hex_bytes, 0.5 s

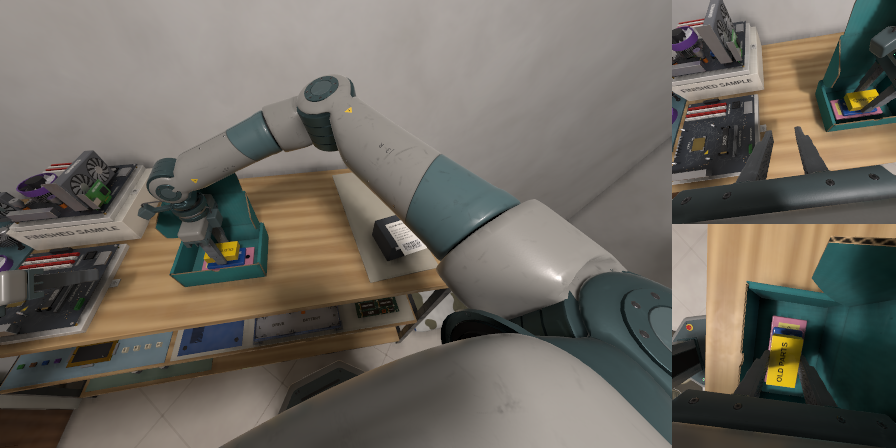R -324 550 350, 0 100 -1, -15 1 99, 49. L -544 438 215, -9 82 56, 99 0 15, 40. Base. Head -24 50. Camera 607, 0 77 64, 100 0 0

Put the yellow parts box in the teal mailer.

8097F6882800800800A2A800800800800800800B03800800800800800
